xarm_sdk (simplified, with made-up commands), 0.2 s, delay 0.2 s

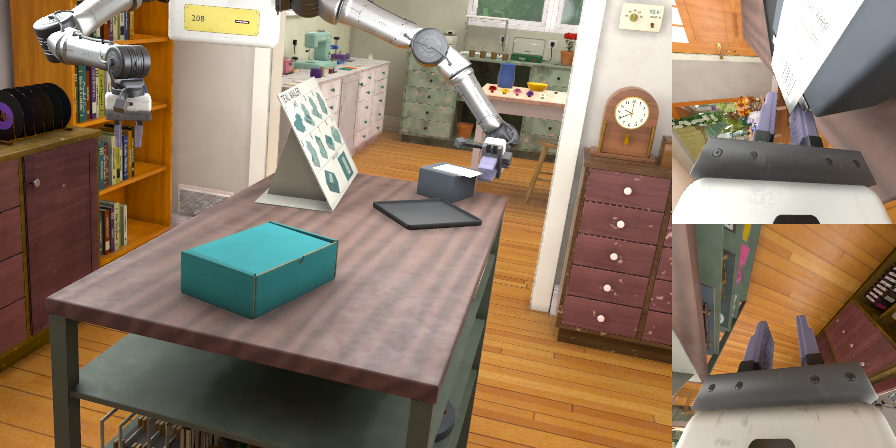R 598 -123 1007, 0 0 -100, 29 -96 0, 30. L 334 742 939, 85 -38 -37, -34 15 -93, 20. Base. Camera 2220 317 1371, -95 2 -31, 0 100 8
right.set_servo_cartesian([598.0, -123.3, 1006.6, -179.9, -0.1, 16.7])
right.set_gripper_position(275)
left.set_servo_cartesian([334.1, 742.3, 938.7, -111.7, 0.0, -114.0])
left.set_gripper_position(178)
base.move(0.0, 0.0, 0.0)

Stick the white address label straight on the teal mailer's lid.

right.set_servo_cartesian([597.9, -123.3, 1006.6, -179.9, -0.1, 16.7])
left.set_servo_cartesian([334.0, 742.3, 938.6, -111.7, 0.0, -114.0])
left.set_gripper_position(0)
base.move(0.2, 0.0, 0.0)
